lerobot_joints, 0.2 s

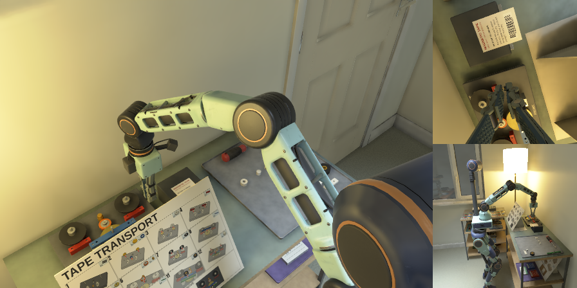R joints 6 49 25 74 -22 61 -65, 627 88 144, 0 0 -100, -100 7 0, 8. Torso joints 373. Base. Camera -60 420 1056, 55 -46 -70, -65 -76 0
{"j1.pos": 6.4, "j2.pos": 48.7, "j3.pos": 25.3, "j4.pos": 74.3, "j5.pos": -21.6, "j6.pos": 61.5, "j7.pos": -64.7, "grip.pos": 6, "t1.pos": 373.0, "forward.pos": 0.0, "left.pos": 0.0, "turn_left.pos": 0.0}

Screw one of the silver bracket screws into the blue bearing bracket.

{"j1.pos": 0.9, "j2.pos": 50.1, "j3.pos": 25.2, "j4.pos": 71.2, "j5.pos": -21.5, "j6.pos": 63.0, "j7.pos": -60.3, "grip.pos": 0, "t1.pos": 373.0, "forward.pos": 0.0, "left.pos": 0.3, "turn_left.pos": 0.0}
